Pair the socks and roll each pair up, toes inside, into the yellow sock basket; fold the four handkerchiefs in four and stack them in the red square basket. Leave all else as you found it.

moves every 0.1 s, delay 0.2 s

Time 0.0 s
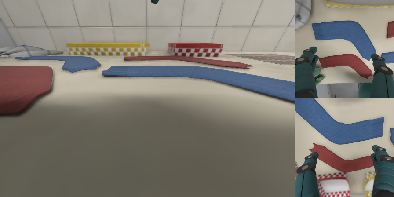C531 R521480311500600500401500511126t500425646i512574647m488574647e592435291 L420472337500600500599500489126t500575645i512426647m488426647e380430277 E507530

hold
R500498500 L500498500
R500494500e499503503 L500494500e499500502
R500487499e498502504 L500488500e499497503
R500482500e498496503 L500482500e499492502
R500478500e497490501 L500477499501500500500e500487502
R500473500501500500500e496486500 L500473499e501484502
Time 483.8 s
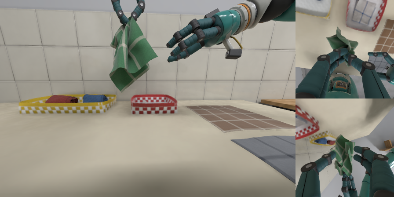C512 R515482318410544505485479403042t500470646i512530647m488529647e626474271 L484460331500600500598500517000t500506646i512499647m488495648e426425292 E497512

R491494500 L502502505500510500500e504495498
R492495500 L501501504500509500500e503496498
R493496500499500501500 L501501504500507500500
hold
hold
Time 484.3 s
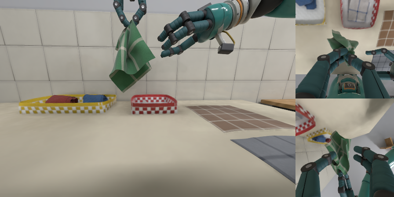C512 R510479318410542505484478404042t500470646i512530647m488529647e623474275 L485461334500600500600500498000t500506646i512499647m488495648e428425292 E497512

hold
hold
hold
R500500500
hold
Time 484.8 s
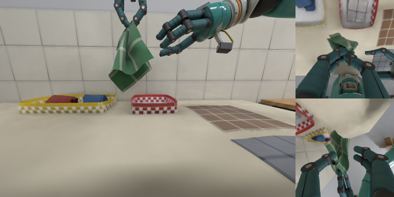C512 R510478318409542505485477404042t500470646i512530647m488529647e623474276 L485461334500600500600500497000t500506646i512499647m488495648e429425292 E497512

hold
hold
hold
hold
hold
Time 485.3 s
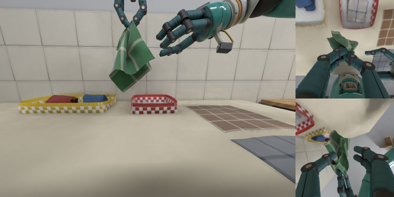C512 R510478318409542505485477404042t500470646i512530647m488529647e623474276 L485461334500600500600500497000t500506646i512499647m488495648e429425292 E497512

hold
hold
hold
hold
hold
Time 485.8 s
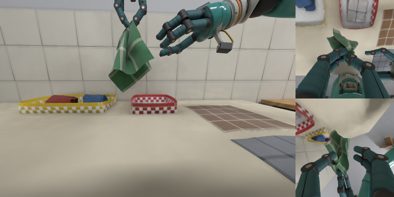C512 R510478318409542505485477404042t500470646i512530647m488529647e623474276 L485461334500600500600500497000t500506646i512499647m488495648e429425292 E497512

hold
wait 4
R496501499502500498500t500501500i500498500
R493503499504499497500
R491503499504499497500t500505499i500496499m500497500
R492504499504499496500t500502500i500498500
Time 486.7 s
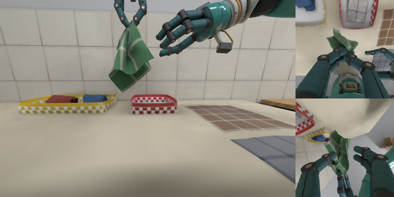C512 R509479317410543505484478404042t500470646i512529647m488529647e623474276 L485461334500600500600500497000t500506646i512499647m488495648e429425292 E497512

R492503499504499496500t500504499i500496499
R492503499504499497500t500501500i500499500m500498500
R492504499503500498500i500499500
R492504500501500499500m500499500
R492504500t500503499i500497499m500498499
